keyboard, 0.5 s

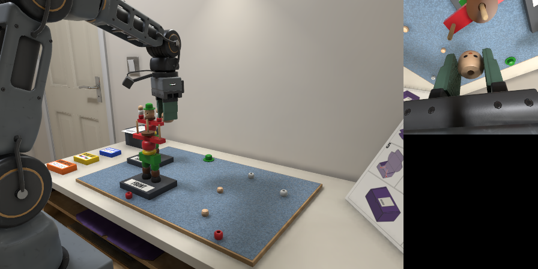R -99 155 789, 0 100 0, -48 0 88, 33. Base. Camera 382, -1 26 96, 100 2 0

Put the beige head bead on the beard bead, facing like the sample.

> a34 r17 w1 q27 x4
